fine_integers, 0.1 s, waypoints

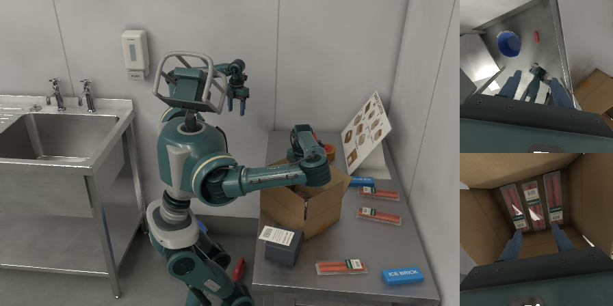R 418 -116 187, 2 0 -100, 23 -97 0, 59. L 345 352 292, -3 1 -100, 48 -88 -2, 59. Base. Camera -347 -1353 1174, 31 80 -52, 93 -37 -2
41802,-11553,18652,-31177,-3622,-313,5897,34475,35248,29172,-30306,-7729,358,5921,0,0,0

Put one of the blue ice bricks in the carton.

43500,-16329,25213,-31343,-2504,-726,8597,34470,35224,29183,-30275,-7717,350,5921,29,45,4
